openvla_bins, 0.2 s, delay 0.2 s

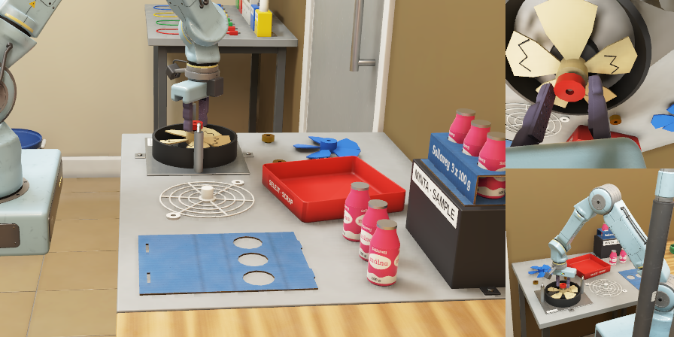R -105 -99 1728, -4 94 34, 54 -27 80, 40. Base. Camera 572, 4 -94 -34

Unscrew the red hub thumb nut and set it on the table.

130 130 122 125 210 158 140 128 128 128
